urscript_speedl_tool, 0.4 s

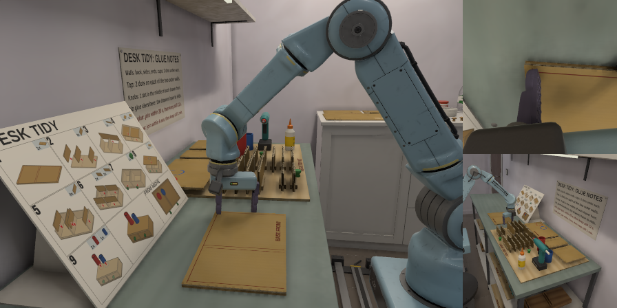R -33 326 712, -7 100 -1, 99 7 10, 72. Base. Camera 1205, -1 26 96, 100 3 0

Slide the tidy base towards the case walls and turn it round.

speedl(in_tool([0.012, -0.039, 0.000, -0.01, 0.01, 0.00]), a=5)
rq_move(0)
set_base([0.000, 0.000, 0.000])
